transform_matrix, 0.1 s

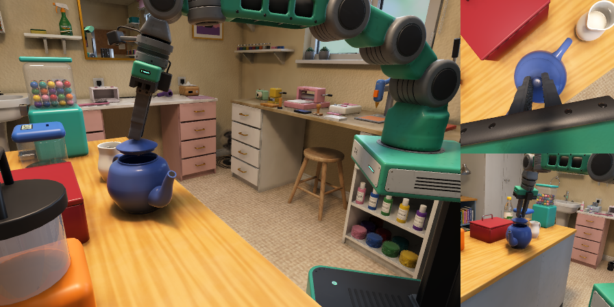R 715 279 175, 26 10 -96, 33 -94 -1, 18. Camera 411 799 319, 18 -93 -32, -98 -19 2
matrix: 0.906 0.333 0.260 0.715 0.319 -0.943 0.097 0.279 0.277 -0.005 -0.961 0.175; gripper: 0.018

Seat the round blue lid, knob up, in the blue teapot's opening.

matrix: 0.906 0.333 0.263 0.714 0.319 -0.943 0.094 0.279 0.279 -0.001 -0.960 0.158; gripper: 0.000
